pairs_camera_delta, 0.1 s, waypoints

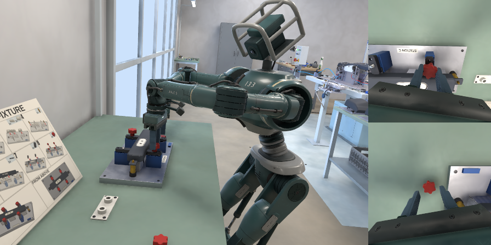R -104 36 1388, -7 96 28, 17 29 -94, 49. L -106 80 1060, -7 96 27, -26 25 -93, 30. Base. Camera 482, 7 -96 -28

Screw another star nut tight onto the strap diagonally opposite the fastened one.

R: position x=+0 y=+0 z=+0 | L: position x=+0 y=-1 z=+1 grip=+14 | base forward=+0 left=+0 turn_left=+0.0
